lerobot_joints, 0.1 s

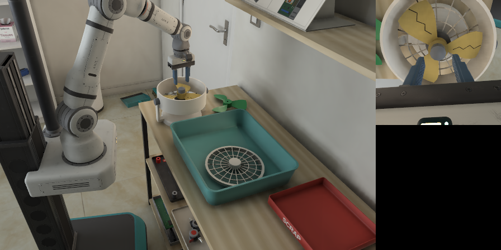R joints -36 22 102 -1 56 -72, 475 302 204, 1 0 -100, -95 -32 -1, 48. Torso joints 454. Base. Camera 293 -967 866, 14 80 -58, 99 -16 2
{"j1.pos": -36.3, "j2.pos": 21.6, "j3.pos": 102.1, "j4.pos": -0.5, "j5.pos": 55.8, "j6.pos": -72.0, "grip.pos": 44, "t1.pos": 453.8, "forward.pos": 0.0, "left.pos": 0.0, "turn_left.pos": 0.0}

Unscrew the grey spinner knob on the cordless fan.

{"j1.pos": -36.0, "j2.pos": 21.8, "j3.pos": 101.8, "j4.pos": -0.1, "j5.pos": 56.2, "j6.pos": -72.5, "grip.pos": 44, "t1.pos": 453.8, "forward.pos": 0.2, "left.pos": 0.0, "turn_left.pos": 0.0}
